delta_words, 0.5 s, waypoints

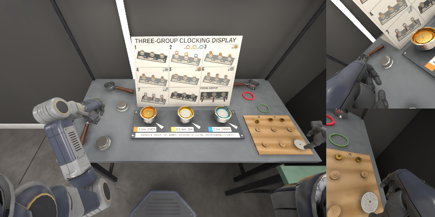R 677 604 266, 0 100 1, 64 0 77, 42, tips 15 7 124, 15 86 126, 6 43 74, -10 40 66, -21 39 59. L -293 539 350, 0 100 1, -19 1 -98, 4, tips 18 -33 106, 18 -61 108, 7 -43 74, -10 -40 66, -21 -39 60. Base. Head 0 53. Camera 660, 0 80 60, 100 0 0

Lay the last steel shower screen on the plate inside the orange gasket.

R left 2 down 41 near 1 tipaway 0 open 1t500500500i500500500m500500500r500500500l500500499 L right 0 tipaway 0 open 1t500500500i500500500m500499500r500500500l500500500 B500500500
